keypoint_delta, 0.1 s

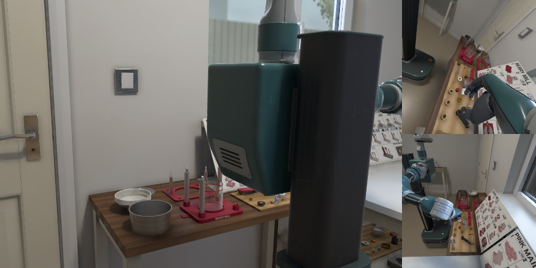R 455 262 1223, -2 100 0, -97 -2 -25, 28, tips 15 25 124, 24 68 126, 7 68 125, -10 40 66, -22 39 59. Base. Camera 445, 0 18 98, 100 -2 0

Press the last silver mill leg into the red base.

R543505524508500502499501500t500500500i501500500r500500500l500500500 B500500500
